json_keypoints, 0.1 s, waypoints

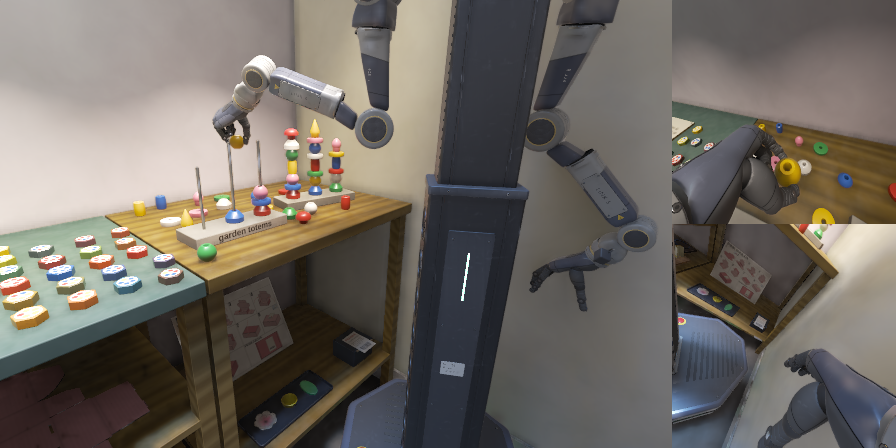R 103 -289 706, 0 0 -100, 65 76 0, 96, tips 15 -12 123, 21 106 124, 4 106 125, -13 107 122, -28 104 102. L 167 606 1070, 52 6 -85, 11 -99 -1, 22, tips 15 -20 124, 15 -71 125, 7 -45 63, -10 -42 56, -22 -42 51. Base. Camera -792 128 1172, 93 18 -32, 19 -98 1
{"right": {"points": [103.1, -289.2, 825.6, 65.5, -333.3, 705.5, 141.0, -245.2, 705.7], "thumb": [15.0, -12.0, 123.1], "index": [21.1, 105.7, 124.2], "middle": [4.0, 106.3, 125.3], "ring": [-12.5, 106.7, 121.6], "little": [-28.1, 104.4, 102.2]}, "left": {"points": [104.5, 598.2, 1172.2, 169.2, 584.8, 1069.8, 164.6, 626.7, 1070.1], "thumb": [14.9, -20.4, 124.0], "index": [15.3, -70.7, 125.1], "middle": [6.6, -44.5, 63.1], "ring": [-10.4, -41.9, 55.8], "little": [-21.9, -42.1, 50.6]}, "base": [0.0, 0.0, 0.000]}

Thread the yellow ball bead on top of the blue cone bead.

{"right": {"points": [102.9, -288.6, 826.4, 65.4, -332.7, 706.3, 140.9, -244.7, 706.4]}, "left": {"points": [38.0, 576.2, 1201.3, 102.2, 571.5, 1099.0, 98.4, 599.2, 1099.2], "thumb": [16.2, -37.2, 120.6], "index": [17.3, -54.7, 121.1], "middle": [6.6, -44.6, 63.0], "ring": [-10.6, -42.2, 55.7], "little": [-21.4, -41.7, 51.0]}, "base": [-0.4, -0.1, 0.000]}
